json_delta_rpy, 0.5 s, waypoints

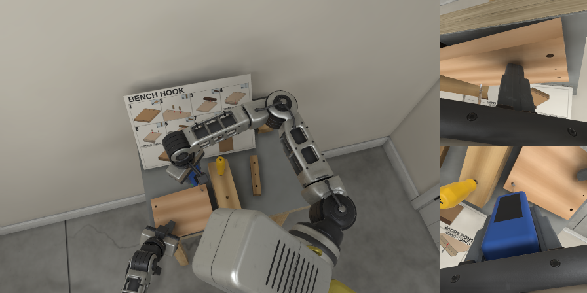R 438 -151 213, -7 -10 -99, -1 99 -10, 42. L 435 -12 41, 20 -70 -69, 96 27 1, 0. Base. Camera 120 143 1253, 26 -36 -90, -81 -58 0

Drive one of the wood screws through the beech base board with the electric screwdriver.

{"right": {"position": {"x": -0.2, "y": -2.9, "z": -14.6}, "rotation": {"roll": 0.0, "pitch": 0.5, "yaw": -0.2}, "grip": 0.29}, "left": {"position": {"x": -1.3, "y": 0.1, "z": -6.8}, "rotation": {"roll": 0.7, "pitch": 0.7, "yaw": -0.1}}, "base": {"forward": -0.4, "left": 0.0, "turn_left": 0.0}}
